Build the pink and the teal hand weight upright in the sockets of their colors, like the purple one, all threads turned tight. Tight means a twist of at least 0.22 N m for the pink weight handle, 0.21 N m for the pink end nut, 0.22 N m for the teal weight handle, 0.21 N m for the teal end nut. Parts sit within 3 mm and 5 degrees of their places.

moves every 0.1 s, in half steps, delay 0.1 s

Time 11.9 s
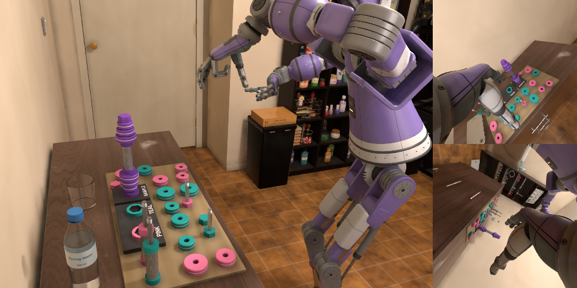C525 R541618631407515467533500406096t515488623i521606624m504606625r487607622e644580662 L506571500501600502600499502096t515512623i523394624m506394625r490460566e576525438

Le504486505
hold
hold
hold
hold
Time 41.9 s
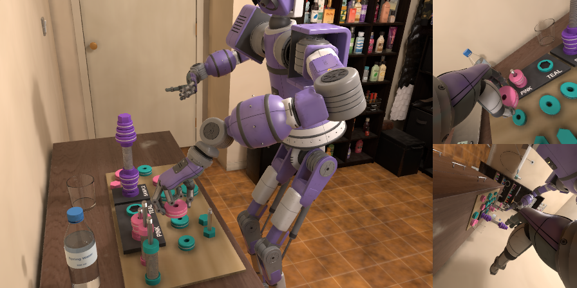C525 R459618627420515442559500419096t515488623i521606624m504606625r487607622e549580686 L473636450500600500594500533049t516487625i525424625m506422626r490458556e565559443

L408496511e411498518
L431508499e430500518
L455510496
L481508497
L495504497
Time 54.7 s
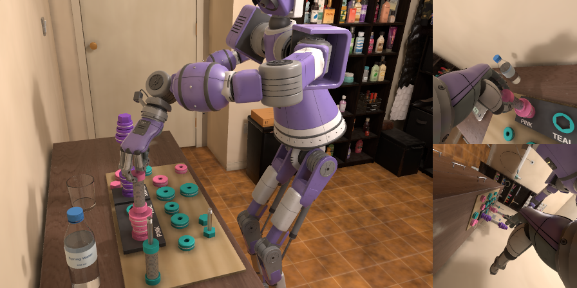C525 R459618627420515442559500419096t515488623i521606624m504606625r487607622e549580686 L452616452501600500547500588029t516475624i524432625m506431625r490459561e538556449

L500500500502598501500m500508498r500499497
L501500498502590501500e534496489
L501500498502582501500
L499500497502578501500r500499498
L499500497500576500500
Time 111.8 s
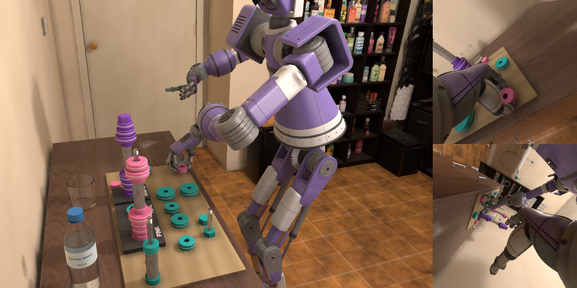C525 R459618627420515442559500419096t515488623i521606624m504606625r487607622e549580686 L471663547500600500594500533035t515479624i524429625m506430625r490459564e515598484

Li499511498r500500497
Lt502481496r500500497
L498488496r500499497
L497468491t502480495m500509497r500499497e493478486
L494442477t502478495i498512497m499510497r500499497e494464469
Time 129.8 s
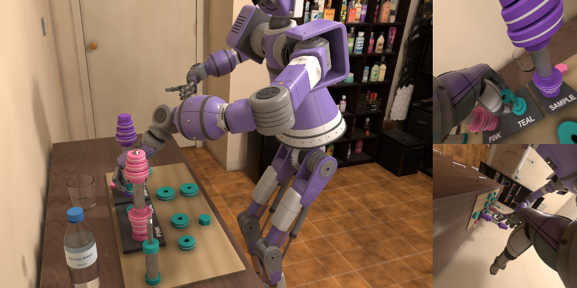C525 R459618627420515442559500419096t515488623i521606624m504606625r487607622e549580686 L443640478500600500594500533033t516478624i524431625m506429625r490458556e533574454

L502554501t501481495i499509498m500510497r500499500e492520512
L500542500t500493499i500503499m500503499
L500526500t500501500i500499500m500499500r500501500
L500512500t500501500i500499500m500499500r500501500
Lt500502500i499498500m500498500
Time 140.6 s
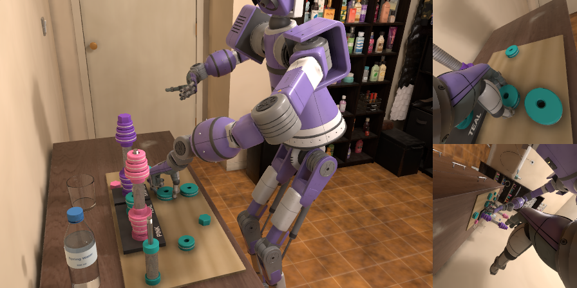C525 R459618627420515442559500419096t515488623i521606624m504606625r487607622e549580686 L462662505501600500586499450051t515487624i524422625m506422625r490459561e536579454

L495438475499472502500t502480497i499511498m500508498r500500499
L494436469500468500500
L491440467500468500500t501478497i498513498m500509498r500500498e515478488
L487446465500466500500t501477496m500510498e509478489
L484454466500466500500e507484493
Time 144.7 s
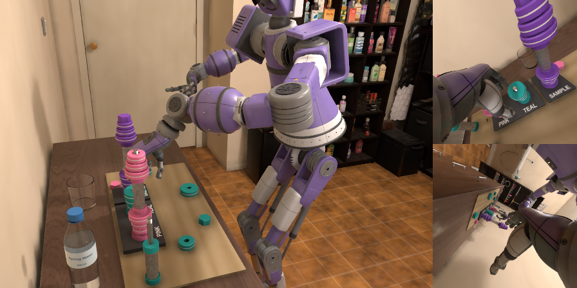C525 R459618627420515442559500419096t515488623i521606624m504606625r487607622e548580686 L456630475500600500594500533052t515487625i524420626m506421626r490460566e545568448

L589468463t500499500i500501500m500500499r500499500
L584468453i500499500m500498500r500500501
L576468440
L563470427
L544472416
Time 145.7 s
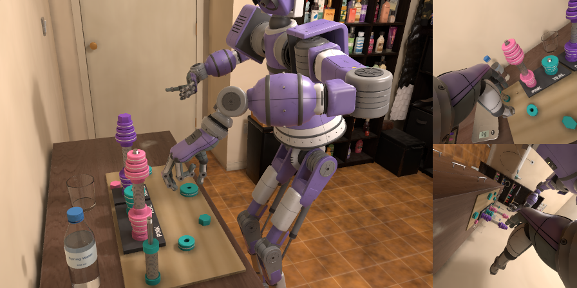C525 R459618627420515442559500419096t515488623i521606624m504606625r487607622e549580686 L483615440500600500594500533050t515485625i524421626m506421625r490460566e581558443

L443496419e439504498
L440502424e428504500
L446508437e433506503
L460516459
L477514480
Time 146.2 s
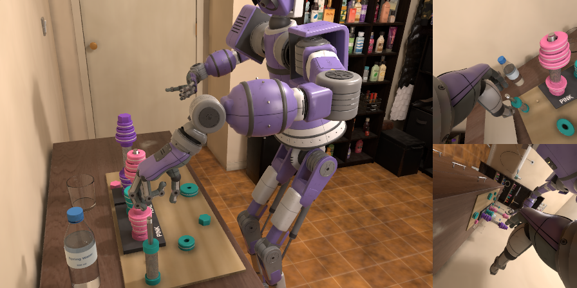C525 R459618627420515442559500419096t515488623i521606624m504606625r487607622e549580686 L470614419500600501594499533050t515485625i524421626m506421625r490460566e563560443

L490508493
hold
hold
hold
L500516500
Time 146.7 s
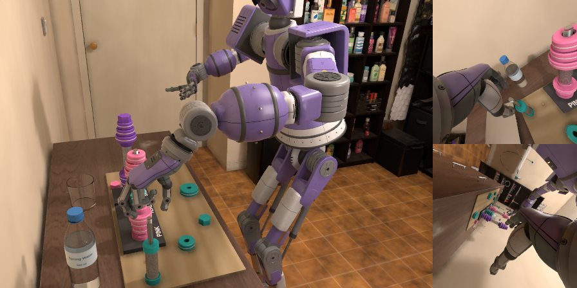C525 R459618627420515442559500419096t515488623i521606624m504606625r487607622e549580686 L465616415500600500594500533050t515485625i524421626m506421625r490460566e559561443

L500532500
L500552500
L500566500
L500576500
L500574500t500497500i500503500m500503500
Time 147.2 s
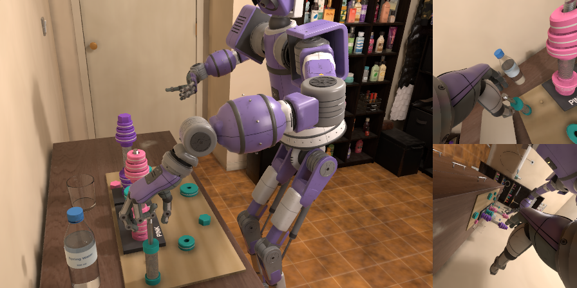C525 R459618627420515442559500419096t515488623i521606624m504606625r487607622e549580686 L465624415500600500594500533050t515485625i524421626m506421625r490460566e558564444

L500560500t500491500i500509500m500508500
L501540498t500488500i500512500m500512500
L500520500t500488500i500513500m500512500
Lt500489500m500512500
Lt501493498i499503499m500502499r500500499
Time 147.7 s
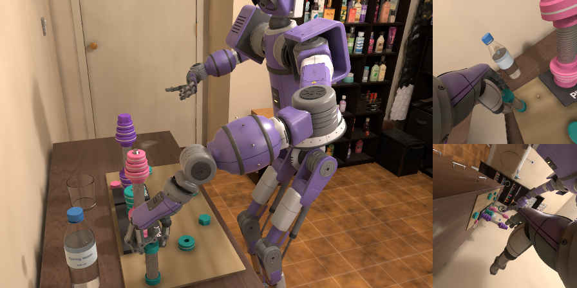C525 R459618627420515442559500419096t515488623i521606624m504606625r487607622e549580686 L465640415500600500594500533031t515477625i524431626m506431626r490460566e555570445

Lt502479493i498509497m500507496r500500497
Lt504466486i498515494m499514492
Lt504464486i498518494m499516493r500500497
Lt504464485i497520493m499518492r500500497
L500500500m500518493r500500497
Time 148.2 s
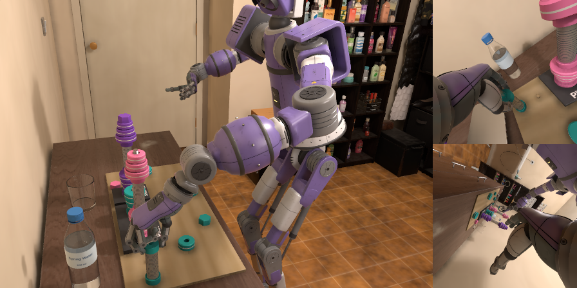C525 R459618627420515442559500419096t515488623i521606624m504606625r487607622e549580686 L465640415500600500594500533028t515474624i524432625m506432625r490460563e556570445

L500496500r500500497
L497476501500498500500r500500497
L493448503500494500500
L477420509499490502500r500499498e498466496
L457408517500486500500
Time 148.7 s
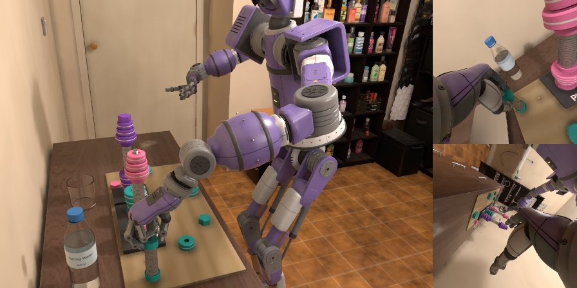C525 R459618627420515442559500419096t515488623i521606624m504606625r487607622e549580686 L465635415500600500594500535027t515474624i524432625m506432625r490460559e556568445

L435412529500482500500
L423428540500478500500r500499499
L421442553500478500500
L424452567500478500500
L431464582500478500500r500499499e431482528
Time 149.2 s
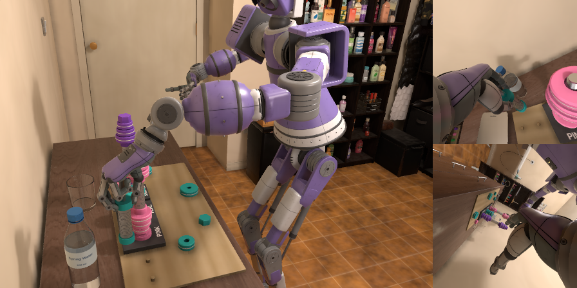C525 R459618627420515442559500419096t515488623i521606624m504606625r487607622e549580686 L448615424500600500586500550027t515474624i524432625m506432625r490458557e544561447

L442472591500476500500e437484530
L461482599500476500500e448490528
L478492605500478500500e460494524
L498498607500478500500e471496519
L514504608500480500500e477500516
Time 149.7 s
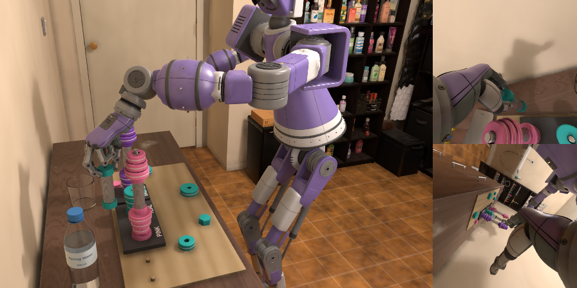C525 R459618627420515442559500419096t515488623i521606624m504606625r487607622e549580686 L435609449500600500573500568027t515474624i524432625m506432625r490457556e528558455

L529508604500480500500e482502512
L538514595500482500500e486506510
L538516573501486498500e490508508
L528512548501490498500e494506506
L516510523e496504502
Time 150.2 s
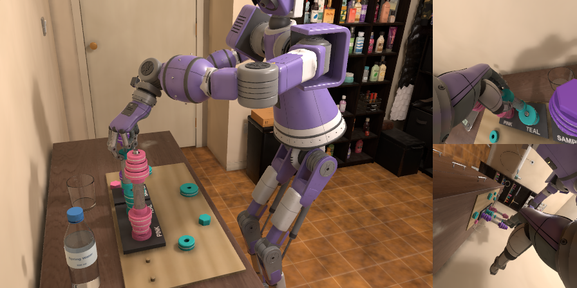C525 R459618627420515442559500419096t515488623i521606624m504606625r487607622e549580686 L442612475499600500561501579027t515474624i524432625m506432625r490457556e524559458

hold
hold
hold
hold
L498500499
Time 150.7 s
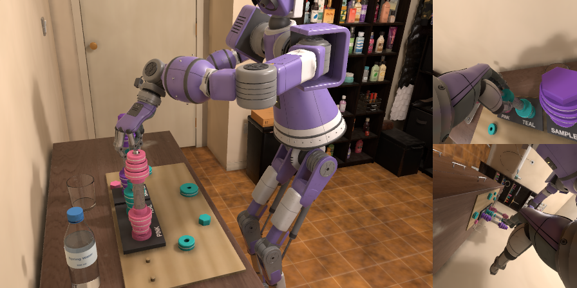C525 R459618627420515442559500419096t515488623i521606624m504606625r487607622e549580686 L444614478500600500559500581027t515474624i524432625m506432625r490457556e523560458

L498502499
L500508500
L500510500
hold
hold
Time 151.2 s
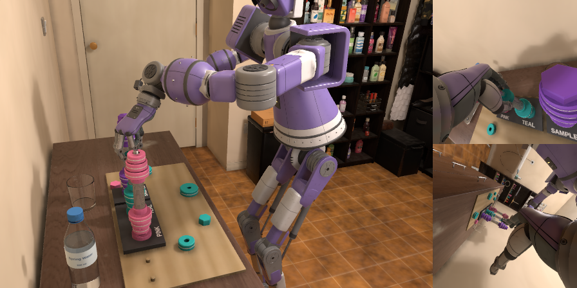C525 R459618627420515442559500419096t515488623i521606624m504606625r487607622e549580686 L443615478500600500559500581027t515474624i524432625m506432625r490457556e523561458

L500500500500516500500t503467487i498518494m499517493
L500500500500536500500t502472490i498515495m499514494
L501500498500562500500t502476492i498513496m499513495
L500500500500586500500t501479494i498512497m500511496e557494466
L500500500502596501500t501480494i498511497m500510496
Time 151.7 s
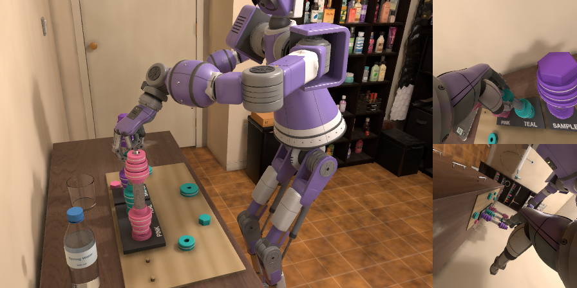C525 R459618627420515442559500419096t515488623i521606624m504606625r487607622e549580686 L443615478500600500578500563028t515475624i524433625m506432625r490457556e528561455

L500500500502598501500t501481495i499510498m500509497
L501500498502592501500t501482495e527490484
L500498500502584501500t501483496i499509498m500508498
L500498500500580500500
L498500499500582500500t500484496
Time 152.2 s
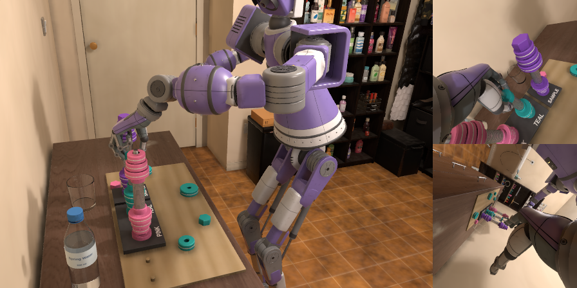C525 R459618627420515442559500419096t515488623i521606624m504606625r487607622e549580686 L444615478500600500598500483029t515476624i524433626m506432625r490457556e538559450

L498500499500580500500
L500500500500588500500
L500500500500594500500
L500500500500596500500t500484496m501507497e417504560
L500502500500592500500t500487497i499507498m501506498
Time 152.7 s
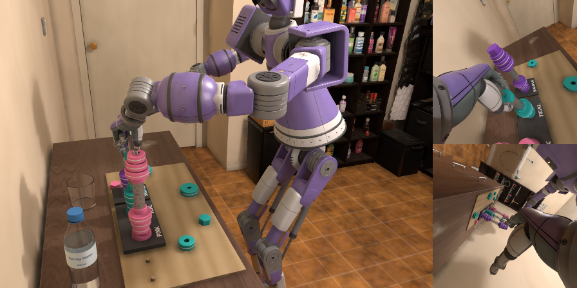C525 R459618627420515442559500419096t515488623i521606624m504606625r487607622e549580686 L443616478500600500556500417029t515476624i524433626m506432625r490457556e527565456

Lt500494499i499503499m500503499
L501500503498498499500t500501500i500499500m499500500
L501502498498450499500t500501500i500499500m499499500
L501502498498414499500t500501500i500498500m500498500e583496433
L503500499500404500500t500501500i500498500m500497500
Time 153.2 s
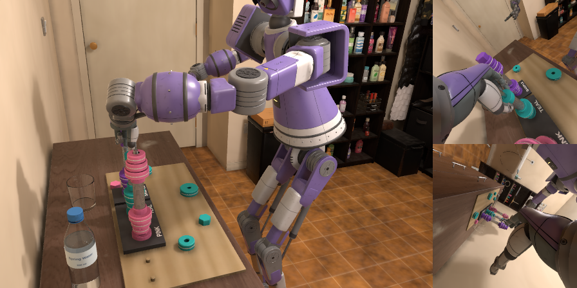C525 R459618627420515442559500419096t515488623i521606624m504606625r487607622e548580686 L443616478500600500528500404031t515478625i524432626m506431626r490457556e521565461

L502498501502408501500t501504500i500495500m500495500
L500498500502412501500t500506500i499492500m500493500r500502505
L501500503500418500500r500501505e531470482
L501500503500422500500i499497500r500501505
L501500503500418500500r500501505
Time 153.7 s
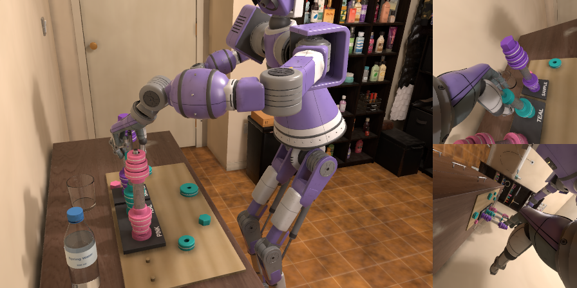C525 R459618627420515442559500419096t515488623i521606624m504606625r487607622e549580686 L444616477501600500590499457043t515482625i524424626m506424626r490458559e537560450

L500502500502414501500r500501505
L498500499502412501500m501500500
L497498498500404500500
L497498501498396499500
L499500502498392499500
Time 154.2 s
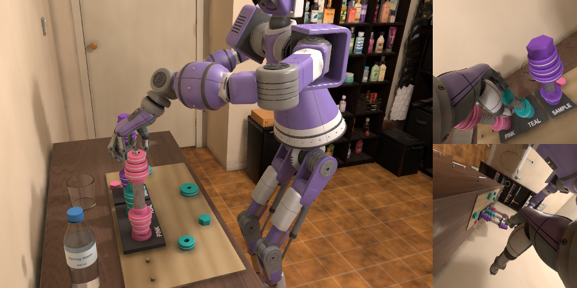C525 R459618627420515442559500419096t515488623i521606624m504606625r487607622e549580686 L444616478500600501591499542047t515484625i523422626m506423626r490459566e533558452

L498502499498392499500e425504555
L498500499498390499500
L500500500498392499500t500496500i500504500m500504500
L502502501499392497500t500491500i500510500m500510500e432500577
L502502501499404497500t500488500i500513500m500513500e442486572
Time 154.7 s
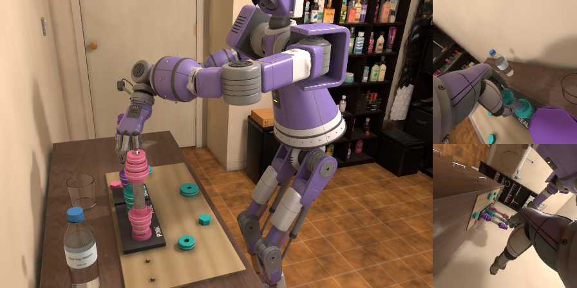C525 R459618627420515442559500419096t515488623i521606624m504606625r487607622e549580686 L443616478499600500513500599045t515483625i523423626m507424626r490459566e513561467

L501498503498460499500t500488500i500513500m500513500
L502500501500516500500t500499499i500502499m500502499
L501502498500566500500t502493498i500502499m499503498
L501502498500594500500t501486496i499504498m499505497r500500497e556480434
L501500503500604500500t501484496i499507498m499507497
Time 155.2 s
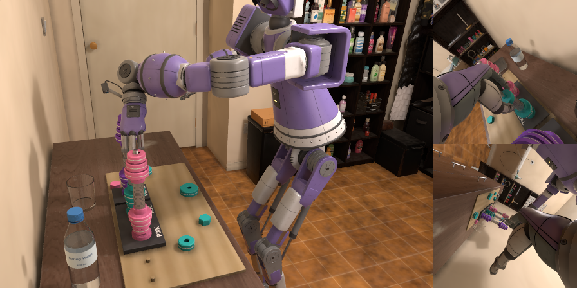C525 R459618627420515442559500419096t515488623i521606624m504606625r487607622e549580686 L443616477500600500495500600031t515478625i524432626m507432626r490459566e510558471

L501500503501606498500t500485496i499508498m500508497r500500497
L500500500503610499500t499485497i499509498r500500497e575490437
L500500500502608501500
L502500501502608501500r500500497
L500500500503604499500e557498468
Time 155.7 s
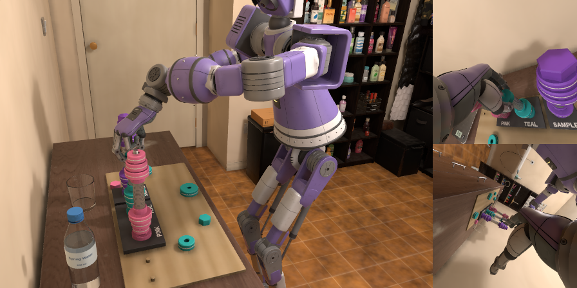C525 R459618627420515442559500419096t515488623i521606624m504606625r487607622e548580686 L443616478500600499581500558029t516476624i524433626m506432626r490459561e528555455

L501500498503596499500t500485496r500499497
L501500498502582501500
L499500497502578501500
L498500496502576501500r500499498
L498498499502576501500
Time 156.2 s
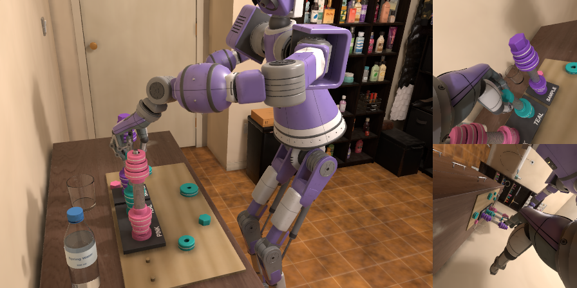C525 R459618627420515442559500419096t515488623i521606624m504606625r487607622e549580686 L444616478501600500597499477029t515476624i524433626m506432626r490458557e537556450

L498498499500582500500e467542521
L498500499500594500500
L500500500500600500500
L498500499499600502500
L499500502499586502500
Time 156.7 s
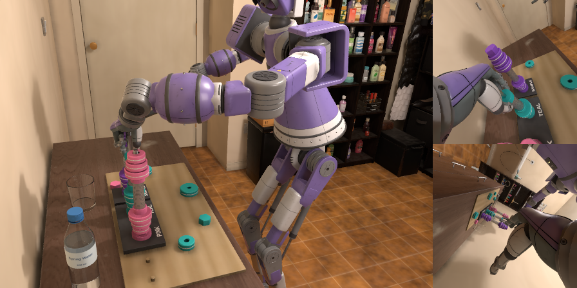C525 R459618627420515442559500419096t515488623i521606624m504606625r487607622e549580686 L444616478501600500551500414029t515476624i524433626m506432626r490458556e526565457

L499498502500546500500
L500498500498514499500
hold
hold
hold
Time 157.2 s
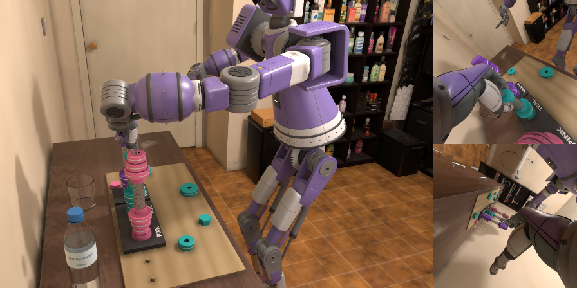C525 R459618627420515442559500419096t515488623i521606624m504606625r487607622e548580686 L444616478500600501514501401029t515476624i524433626m506432626r490458556e514565467

hold
L498498499
L498496499t499485497r500499500
hold
hold
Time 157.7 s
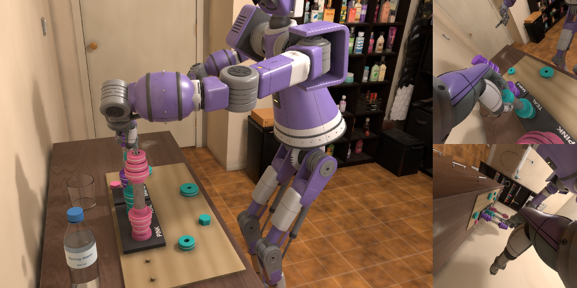C525 R459618627420515442559500419096t515488623i521606624m504606625r487607622e548580686 L443616478500600500514500401029t515476624i524433626m506432626r490457556e514565467

L500498500500488500500t499491498i499505499m500505499
L500498500500468500500t500498500i500501500m500501500
L500498500500436500500t501501500i500499500m500499500e566496441
L501498498500410500500t502501500i500498500
L503498499500404500500t501502500i500498500m500498500
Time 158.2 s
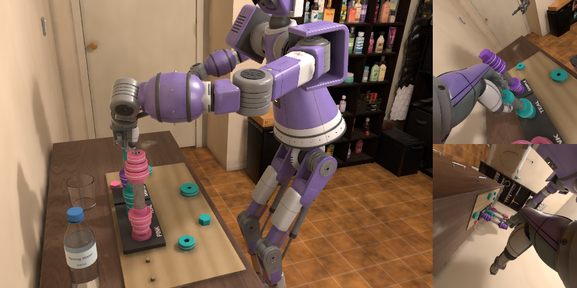C525 R459618627420515442559500419096t515488623i521606624m504606625r487607622e548580686 L443616478501600499547499412032t514478625i524432626m506431626r490457556e521565460

L502502501502410501500t501502500i500498500m500497500
L501502503502416501500t500507499i499491499m500493499r500502503
L502500501502418501500t500505499i499492499m500493499r500503506e529470481
L502500501500420500500t500503500r500503507
L502500501500418500500i500499500m500498500r500501506
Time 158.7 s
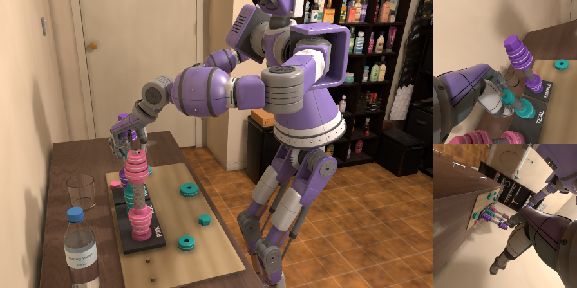C525 R459618627420515442559500419096t515488623i521606624m504606625r487607622e548580686 L443616478500600500594500466045t515483624i524424625m506424625r490459559e537559450

L498498499500414500500r500500504
L496500499500410500500
L497500501500400500500
L498500499500394500500r500500501
L498500499500392500500
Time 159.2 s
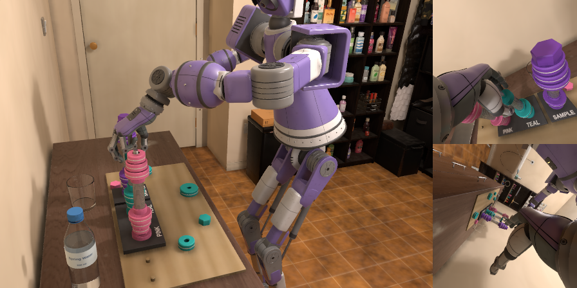C525 R459618627420515442559500419096t515488623i521606624m504606625r487607622e549580686 L443616478500600501584499555047t515484625i524423625m506422625r490460565e531558453

L500502500498392499500
L500502500498392499500e420508569
L500500500499390497500t500495500i500504500m500504500
L502500501499392497500t500490500i500510500m500510500e431496579
L503504502499414497500t500488500i500512500m500512500e446488567
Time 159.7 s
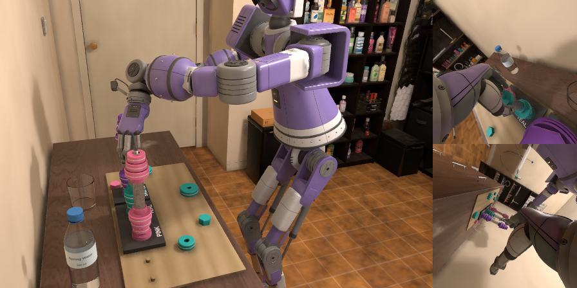C525 R459618627420515442559500419096t515488623i521606624m504606625r487607622e549580686 L443615477499600500509500600045t515483625i524424625m506423625r490460566e513561468

L502498501498468499500t500488500i500512500m500512500
L502500501500528500500t501498499i500499500m500501499
L500502500500572500500t501492498i499500499m500502498r500500499
L500502500501598498500t501486496i499503498m500504497r500500497e556482434
L500500500501606498500t500486496i499506498m500506497
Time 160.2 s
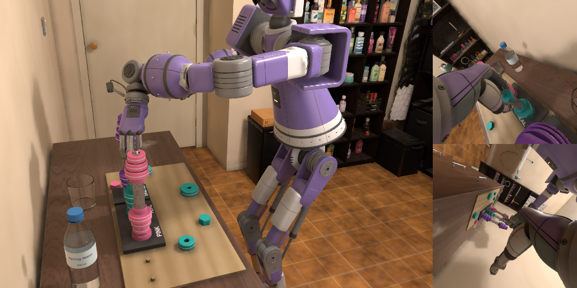C525 R459618627420515442559500419096t515488623i521606624m504606625r487607622e548580686 L443616478500600500508500600030t516476625i524431625m506430625r490460565e510558471

L500500500502606501500t499486496i499508498m500508497r500500497
L501500498502608501500m500508498r500500497e577490438
L501500498502606501500
L500500500502606501500t499485497r500500497
L500500500502604501500
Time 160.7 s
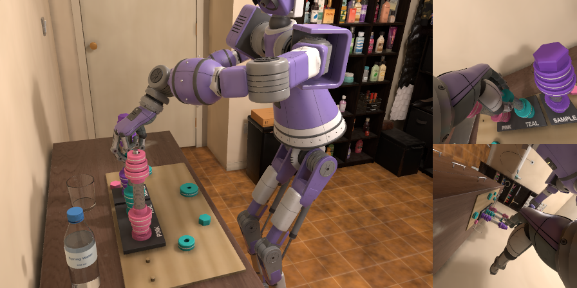C525 R459618627420515442559500419096t515488623i521606624m504606625r487607622e548580686 L443616478501600500588499547029t516475624i523432625m506431625r490460561e529555454

L500500500502592501500r500499497e530496484
L499500497502582501500
L498500496502578501500
L497498498502576501500r500499499
L498498499500576500500e478536512
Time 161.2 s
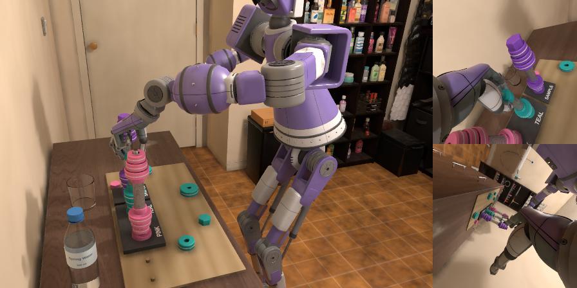C525 R459618627420515442559500419096t515488623i521606624m504606625r487607622e548580686 L443616478501600500597499474029t516475625i523432625m506431625r490459557e537556450

L498500499500586500500
L498500499500594500500r500499499
L497500501502598501500
L497500501500598500500
L499500502500572500500t499492498i500504499m500504498
